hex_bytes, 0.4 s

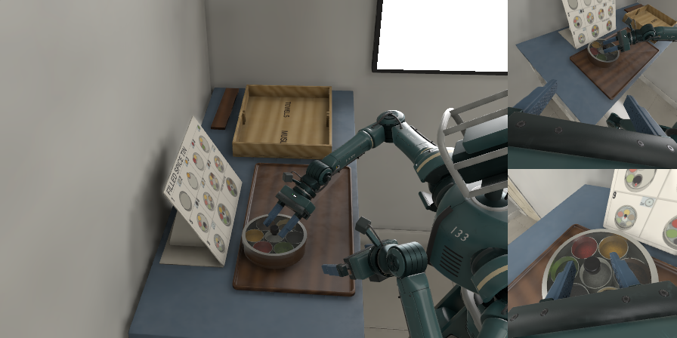R 29 1171 1404, -64 55 -53, -63 0 77, 57. L 184 952 1028, -41 60 68, 85 0 52, 110. Base. Camera 1257, -2 57 82, 100 3 0

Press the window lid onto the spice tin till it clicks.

9568034BD800800800735800800800800800800000800800800
